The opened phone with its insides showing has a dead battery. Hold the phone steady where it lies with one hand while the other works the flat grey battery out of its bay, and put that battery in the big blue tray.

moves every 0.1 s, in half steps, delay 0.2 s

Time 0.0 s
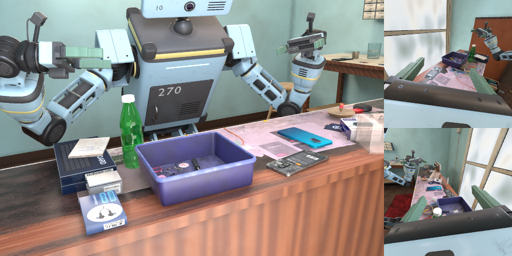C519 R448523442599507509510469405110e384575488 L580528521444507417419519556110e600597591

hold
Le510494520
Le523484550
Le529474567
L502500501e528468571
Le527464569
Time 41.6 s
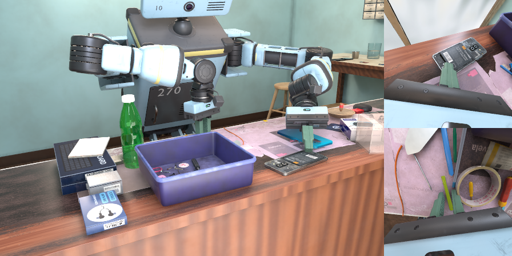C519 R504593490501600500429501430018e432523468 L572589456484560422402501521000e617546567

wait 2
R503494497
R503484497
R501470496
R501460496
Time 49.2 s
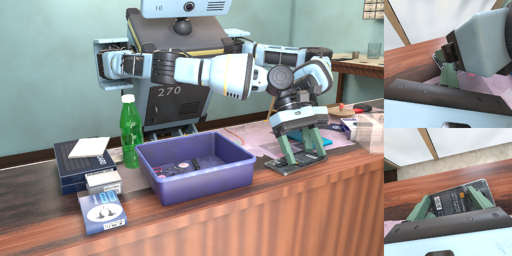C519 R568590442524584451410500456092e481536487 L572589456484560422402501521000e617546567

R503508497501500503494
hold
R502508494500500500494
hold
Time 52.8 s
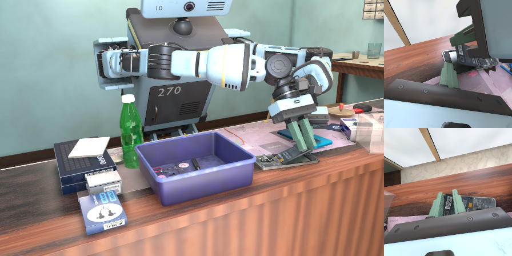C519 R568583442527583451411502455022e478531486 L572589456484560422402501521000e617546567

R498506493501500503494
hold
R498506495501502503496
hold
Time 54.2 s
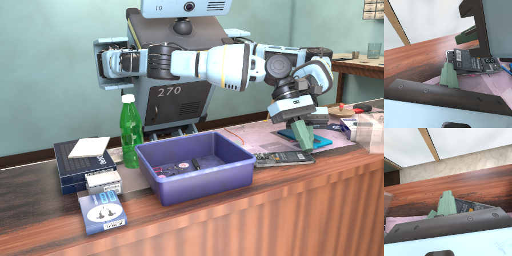C519 R567583442526583451411501455000e478531485 L572589456483560422402500521000e617546567

R487508508507460509540
R487508512507452509540
R490506511506448506540
R492506510505448504527
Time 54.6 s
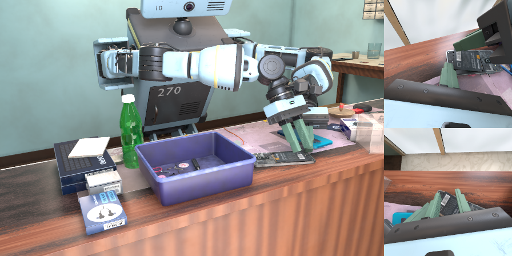C519 R565583444532586461424499435042e473531482 L572589456483560422402500521000e617546567

R497506509503448503500
R500506511501448503500
R504506512503448499500
R506506508501450496500
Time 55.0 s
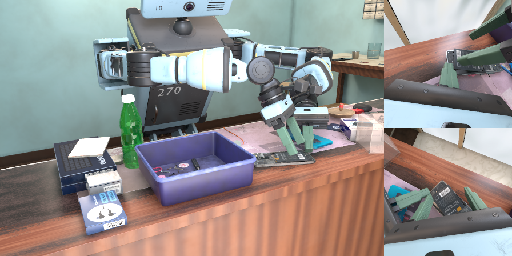C519 R563584447542588479455499410076e466534477 L572589456483560422402500521000e617546567

R507506505499460497500
R508504503499472497500
R506504502501486498500
hold
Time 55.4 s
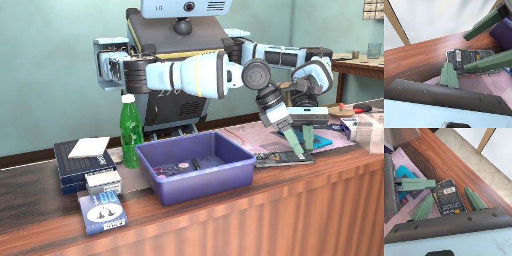C519 R563584449549587494487500401076e463537476 L572589456483560422402500521000e617546567

hold
R504504495500500500506
R506506496500498500500
R508510496
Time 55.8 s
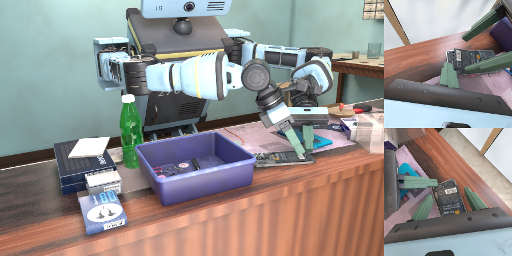C519 R564584450550587496491500400076e463538476 L572589456483560422402500521000e617546567

R510512495499498502500
R510512495
R512512496500498500500
R511510493500498500500
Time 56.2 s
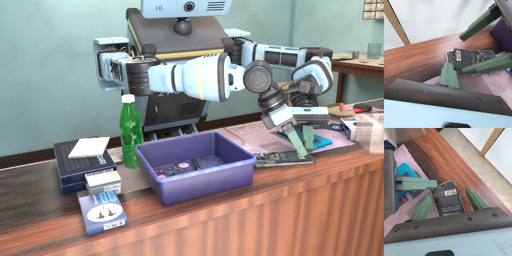C519 R565585449549587496493500400082e465539476 L572589456483560422402500521000e617546567

R510510495500496500500
R510512495
R510514495
R506514496
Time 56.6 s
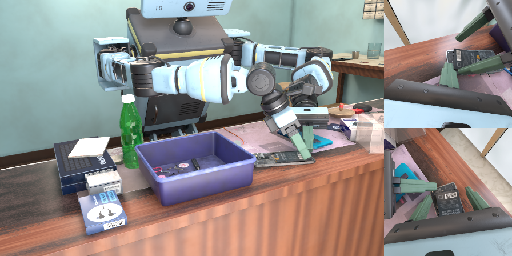C519 R567587449550587497495499400082e468540478 L572589456483560422402500521000e617546567

R503514497
R501514496
R503514497
R501516496
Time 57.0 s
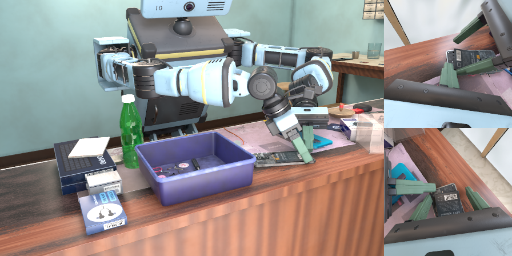C519 R568589449550587497495500400082e469541479 L572589456483560422402500521000e617546567

R501516498
R501504496
hold
R503504497
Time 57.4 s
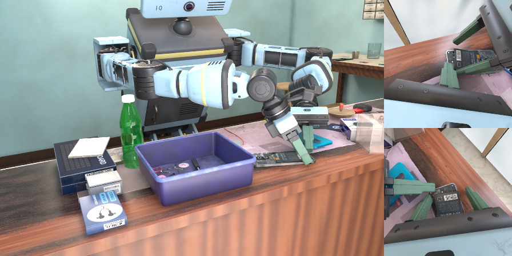C519 R568590449550586497495500400082e469542479 L572589456483560422402500521000e617546567

hold
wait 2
R503504499
R502504501500500500494
hold
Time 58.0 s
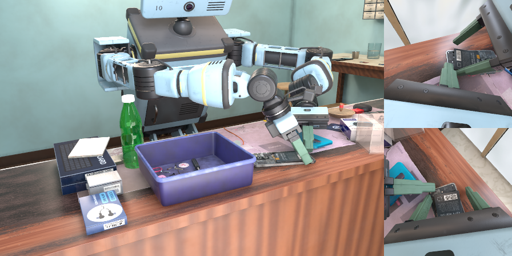C519 R568590449550587497495500400082e469542479 L572589456483560422402500521000e617546567

R501504496502500501494
R502504494502500501494
R503504497
R503504499500500500496
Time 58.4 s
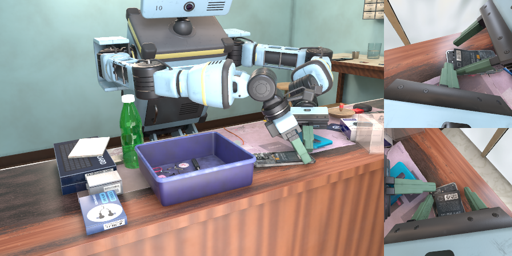C519 R567590449550587497495500400070e469542479 L572589456483560422402500521000e617546567

hold
hold
hold
R504506495
R504508495
